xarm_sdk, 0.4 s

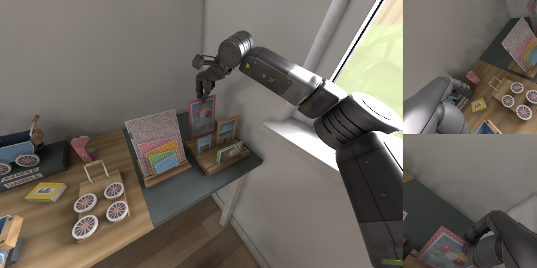R 677 -123 1026, 9 3 -100, 93 36 9, 0, tips 15 41 123, 24 51 125, 6 52 124, -10 41 57, -22 41 52. L 340 322 1122, 0 0 -100, -100 0 0, 96, tips 15 12 123, 21 -106 124, 4 -106 125, -13 -107 122, -28 -104 102. Base. Head -11 29. Camera 171 -16 1269, 76 -16 -63, -18 -98 3
right.set_servo_cartesian([677.2, -122.9, 1026.2, 174.6, 0.0, 111.4])
right.set_gripper_position(0)
right.move_thumb(15.5, 41.0, 123.2)
right.move_index(23.9, 51.0, 125.5)
right.move_middle(6.3, 51.6, 124.3)
right.move_ring(-9.8, 40.9, 57.4)
right.move_little(-21.7, 40.8, 52.0)
left.set_servo_cartesian([339.7, 322.5, 1121.8, 179.9, -0.1, -90.0])
left.set_gripper_position(850)
left.move_thumb(15.0, 12.0, 123.1)
left.move_index(21.1, -105.6, 124.2)
left.move_middle(4.0, -106.2, 125.3)
left.move_ring(-12.6, -106.9, 121.5)
left.move_little(-28.2, -104.4, 102.2)
base.move(0.0, 0.0, 0.0)
head.move(-10.6, 29.1)

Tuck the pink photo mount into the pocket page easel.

right.set_servo_cartesian([625.3, -98.7, 1094.1, 176.8, 0.4, 110.4])
right.move_thumb(21.5, 80.1, 99.1)
right.move_index(16.9, 28.0, 113.1)
right.move_middle(4.5, 33.2, 112.0)
right.move_ring(-10.7, 43.3, 55.5)
right.move_little(-21.6, 41.4, 50.6)
left.set_servo_cartesian([338.9, 322.3, 1122.4, 180.0, -0.1, -90.0])
base.move(-0.2, 0.0, 0.0)
